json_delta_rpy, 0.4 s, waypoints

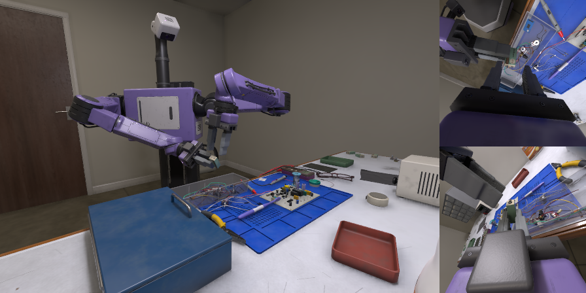R 340 287 110, 50 85 -15, 64 -48 -60, 16. L 365 309 160, -3 -18 -98, 49 85 -17, 44. Camera 1009 419 294, -97 -15 -19, -15 99 -1

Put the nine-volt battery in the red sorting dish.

{"right": {"position": {"x": 2.5, "y": 6.4, "z": -1.0}, "rotation": {"roll": 0.0, "pitch": 0.0, "yaw": -0.4}, "grip": 0.00}, "left": {"position": {"x": -0.2, "y": -0.3, "z": 0.0}, "rotation": {"roll": 0.2, "pitch": -0.1, "yaw": -0.4}}}
